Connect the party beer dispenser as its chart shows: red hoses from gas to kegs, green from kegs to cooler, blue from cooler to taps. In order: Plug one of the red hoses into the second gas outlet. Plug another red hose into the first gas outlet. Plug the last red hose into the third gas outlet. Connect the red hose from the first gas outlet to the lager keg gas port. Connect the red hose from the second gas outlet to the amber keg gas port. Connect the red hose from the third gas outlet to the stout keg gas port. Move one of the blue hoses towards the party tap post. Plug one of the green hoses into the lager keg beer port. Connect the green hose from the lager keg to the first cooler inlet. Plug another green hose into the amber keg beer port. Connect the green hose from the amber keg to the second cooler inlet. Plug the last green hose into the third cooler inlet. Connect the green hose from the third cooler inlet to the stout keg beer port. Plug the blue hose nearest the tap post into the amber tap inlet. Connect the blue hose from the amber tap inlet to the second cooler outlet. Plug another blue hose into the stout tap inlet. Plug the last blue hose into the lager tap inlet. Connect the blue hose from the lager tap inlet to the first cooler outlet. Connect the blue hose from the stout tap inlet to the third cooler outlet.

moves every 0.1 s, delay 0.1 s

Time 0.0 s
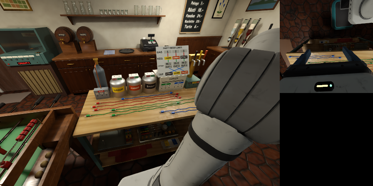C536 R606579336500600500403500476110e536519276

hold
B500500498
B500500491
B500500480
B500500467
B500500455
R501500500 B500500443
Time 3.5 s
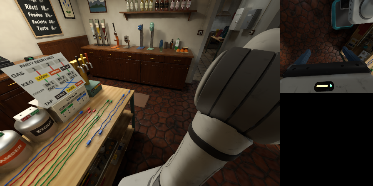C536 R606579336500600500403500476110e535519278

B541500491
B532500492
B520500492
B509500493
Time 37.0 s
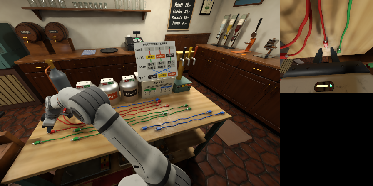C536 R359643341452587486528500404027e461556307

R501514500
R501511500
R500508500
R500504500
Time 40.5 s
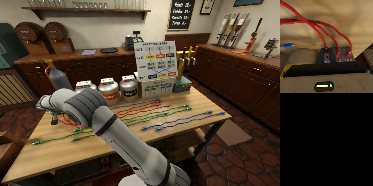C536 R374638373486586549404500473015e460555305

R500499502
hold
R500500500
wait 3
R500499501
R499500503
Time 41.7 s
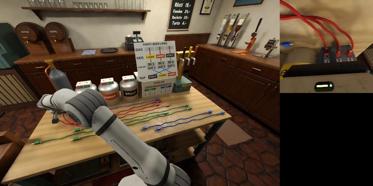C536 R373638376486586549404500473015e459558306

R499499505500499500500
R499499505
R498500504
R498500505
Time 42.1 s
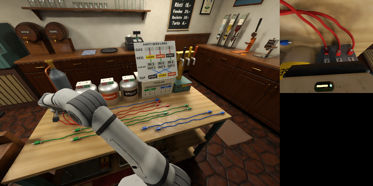C536 R373638378486586548404500472015e458559307

R499499505
R499500505
R499500505
R498500506
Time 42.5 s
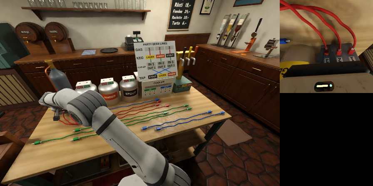C536 R372638380486587548404500472015e458560309

R498500507
R498500507
R497500507
R497500509
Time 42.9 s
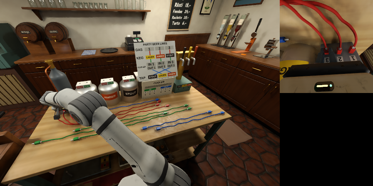C536 R372638382487587548404501472015e457562310

R497500510
R497500509
R497500511
R500501501501500500500
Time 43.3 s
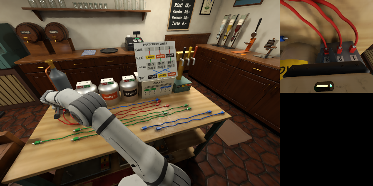C536 R371638383487587547404501472015e456563311

hold
hold
hold
R499500501500500501500
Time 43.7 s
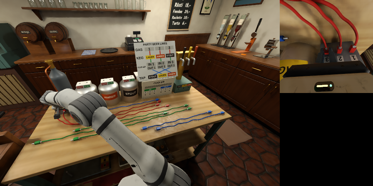C536 R371638383487587548404501472015e457562310

hold
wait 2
R500500500
hold
R500500500501500500500
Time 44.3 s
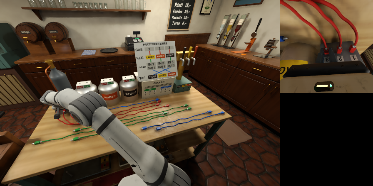C536 R371638383486587548404500472015e457562310

hold
hold
R500500500500500500514
R500500500500500500512
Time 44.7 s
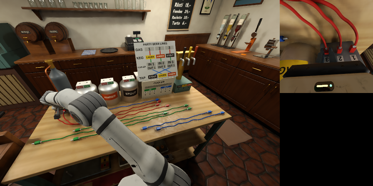C536 R371638383486586549404500472015e457562310

hold
hold
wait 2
R500496498
R503491495
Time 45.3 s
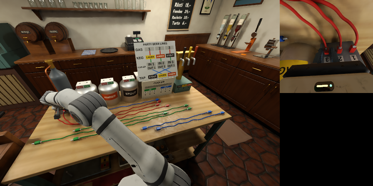C536 R371638383486586549404500472027e457562310

R513481490
R527475488500501500500
R546480493500506500500
R561492501500511500500
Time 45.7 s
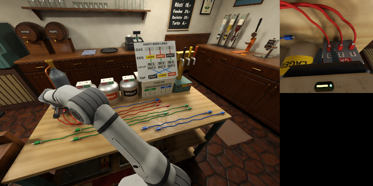C536 R377631379486586549404500473027e463554307

R569499505499515500500
R571500505499519500500
R571500505500521500500
R571500505500522499500
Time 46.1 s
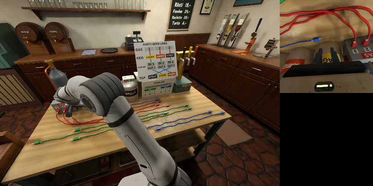C536 R408629380498586550400499497027e481538303

R572499506500522499500
R571499507499522500500
R571500509499522500500
R570500510500522499500
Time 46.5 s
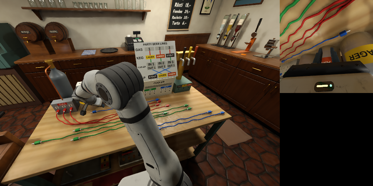C536 R438629383513587548404499528027e493531302

R570500511500522499500
R570499513500522499500
R569499515500522500500
R568500516500522500500
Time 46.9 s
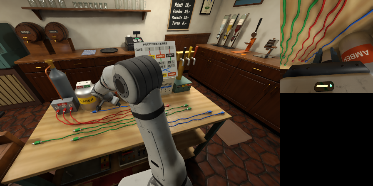C536 R468629387528586542417499556027e503528303

R569500517500522499500
R568499518500522499500
R567499518500522499500
R568500518500522500500
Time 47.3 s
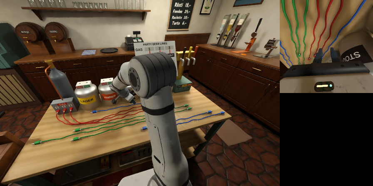C536 R497629394539587531439499579027e511528307

R568500518500521500500
R567500517500520499500
R563499517500516499500
R557502516500511499500
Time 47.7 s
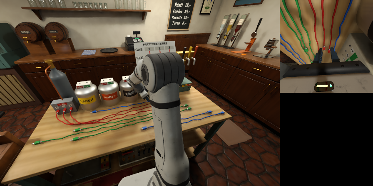C536 R525629401547587518465500594027e518530315

R541509512500506499500
R522516506
R508514503
R502509501
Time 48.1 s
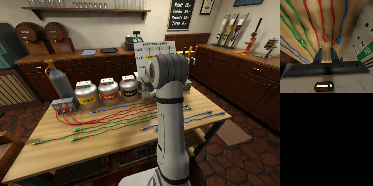C536 R539633405548587514472500596027e522532319

hold
hold
hold
R501504500
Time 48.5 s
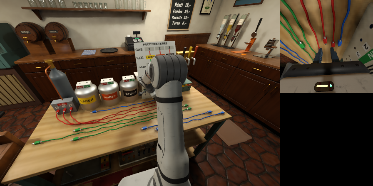C536 R540635405548586514472500596027e522533320

R501509500
R502517500500499501500
R503522499
R503523499500499501500
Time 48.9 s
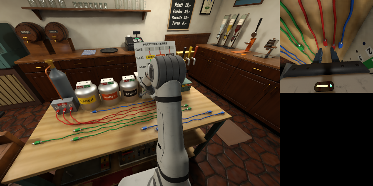C536 R540641405548587514471500596027e522534323

R501519500
R500515499
R500512500
R500507500
